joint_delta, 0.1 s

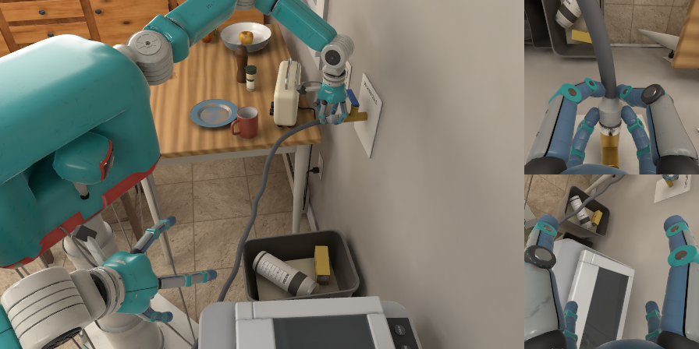R joints 65 48 -40 103 110 -72 39, 429 -61 1195, -9 75 -65, 92 32 23, 126, tips 0 -73 123, 72 0 123, 0 72 123, -72 0 123. L joints 68 107 -98 90 108 -63 -6, 310 650 1007, -4 2 -100, -100 -3 4, 26, tips 0 14 123, 17 0 123, 0 -26 122, -22 0 122. Torso joints 544. Camera 765 -259 1740, -44 57 -69, 80 60 -1

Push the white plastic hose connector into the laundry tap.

R503496497494498499500500 L498486501471507500481485t500469474i458500460m500543468r541500467
